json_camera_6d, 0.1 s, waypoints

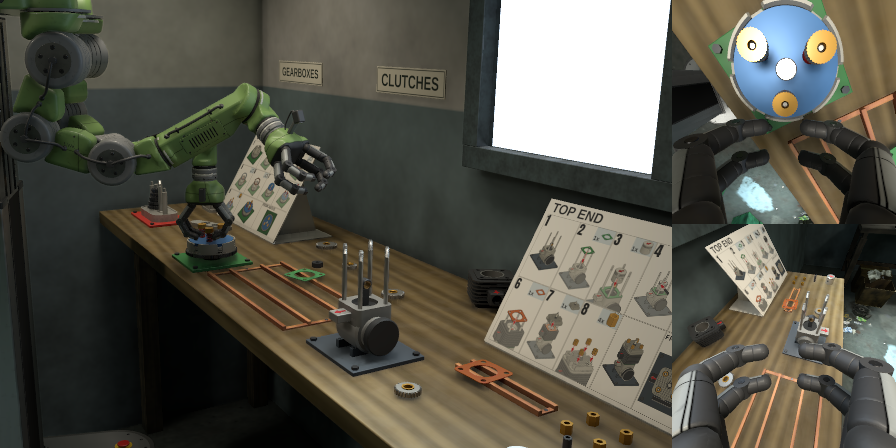R -36 -76 1515, 60 70 -38, -66 16 -73, 28, tips 18 -22 131, 18 22 131, -18 21 130, -18 -22 130. L -318 37 1858, -1 97 23, 100 1 1, 30, tips 19 23 130, 18 -23 131, -18 -23 131, -18 23 131. Base. Camera 548, 1 -97 -23
{"right": {"position": [-0.036, -0.076, 1.515], "rotation": [0.452, -0.691, -0.565, -0.663, 0.164, -0.731], "gripper": 0.028, "thumb": [0.018, -0.022, 0.131], "index": [0.018, 0.022, 0.131], "middle": [-0.018, 0.021, 0.130], "ring": [-0.018, -0.022, 0.130]}, "left": {"position": [-0.318, 0.037, 1.858], "rotation": [-0.005, -0.230, 0.973, 1.000, 0.008, 0.008], "gripper": 0.030, "thumb": [0.019, 0.023, 0.130], "index": [0.018, -0.023, 0.131], "middle": [-0.018, -0.023, 0.131], "ring": [-0.018, 0.023, 0.131]}, "base": [0.000, 0.000, 0.000]}

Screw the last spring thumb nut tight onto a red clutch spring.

{"right": {"position": [-0.036, -0.075, 1.514], "rotation": [0.450, -0.689, -0.568, -0.665, 0.165, -0.728], "gripper": 0.028, "thumb": [0.018, -0.022, 0.130], "index": [0.018, 0.022, 0.131], "middle": [-0.018, 0.022, 0.130], "ring": [-0.018, -0.021, 0.130]}, "left": {"position": [-0.318, 0.036, 1.860], "rotation": [-0.058, -0.231, 0.971, 0.998, -0.003, 0.059], "gripper": 0.030, "thumb": [0.019, 0.022, 0.130], "index": [0.018, -0.023, 0.130], "middle": [-0.018, -0.023, 0.131], "ring": [-0.018, 0.022, 0.130]}, "base": [0.000, 0.000, 0.000]}
